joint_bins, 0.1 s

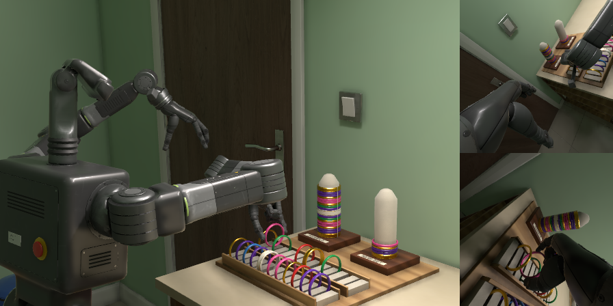R joints 100 17 -100 83 -130 100 -113, 591 -148 80, -12 -51 -85, 97 -23 0, 40, tips 15 9 125, 15 85 126, 7 43 66, -10 40 58, -22 40 53. L joints 106 39 -66 84 92 -83 4, 566 156 294, 0 -1 -100, -73 68 0, 96, tips 15 12 123, 21 -106 124, 4 -106 125, -13 -107 122, -28 -104 102. Torso joints 214. Base. Camera -743 -1186 691, 73 65 -22, 66 -75 -3

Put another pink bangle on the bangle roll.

132 136 135 133 132 127 132 69 128 128 128 128 128 128 128 128 127 128 128 128 128 128 127 128 128 128 128 128 128 128 255 128 128 128 128 128 128 128 128 128 128 128 128 128 128 128 128 128 128 128
